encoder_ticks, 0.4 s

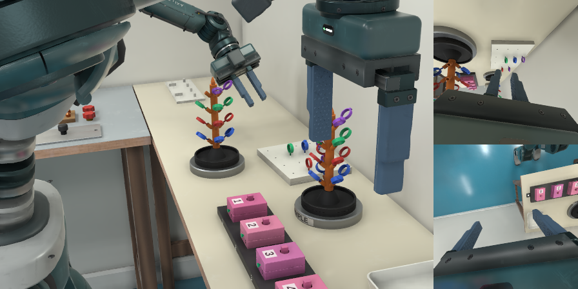R joints 1 102 14 126 -72 95 -142, 315 -362 324, 0 0 -100, 0 100 0, 110. L joints 85 70 -114 69 -28 55 56, 499 413 128, 29 -64 -71, 94 8 32, 23. Torso joints 478. Base. Camera 88 -767 515, 24 90 -37, 96 -27 -5
2059,3205,2206,3482,1230,3126,433,110,3012,2844,748,2836,1724,2679,2688,23,478,0,0,2048

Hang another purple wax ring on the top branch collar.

2058,3205,2206,3482,1231,3126,433,110,2981,2611,727,2612,1720,2708,2859,23,478,0,0,2048
